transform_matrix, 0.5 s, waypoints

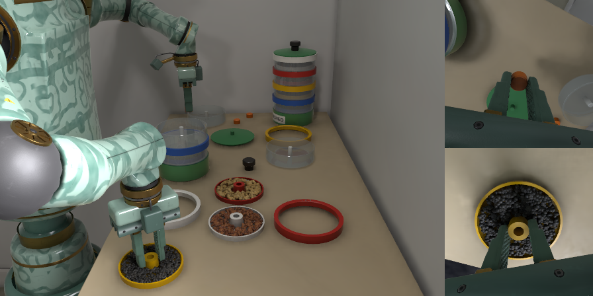R 290 -230 845, 0 0 -100, 86 50 0, 26. L 328 339 942, 0 0 -100, -13 99 0, 22. Base. Camera 432 -853 1324, -1 92 -40, 100 -1 -4
right matrix: -0.502 0.865 0.000 0.290 0.865 0.502 -0.003 -0.230 -0.002 -0.001 -1.000 0.845; gripper: 0.026
left matrix: -0.992 -0.125 0.001 0.328 -0.125 0.992 0.003 0.339 -0.002 0.002 -1.000 0.942; gripper: 0.022
base: 0.000 0.000 0.000

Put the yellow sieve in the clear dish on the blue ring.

right matrix: -0.511 0.859 0.005 0.291 0.859 0.511 -0.005 -0.210 -0.007 0.001 -1.000 0.874; gripper: 0.022
left matrix: -0.992 -0.125 0.001 0.328 -0.125 0.992 0.002 0.339 -0.002 0.002 -1.000 0.942; gripper: 0.000
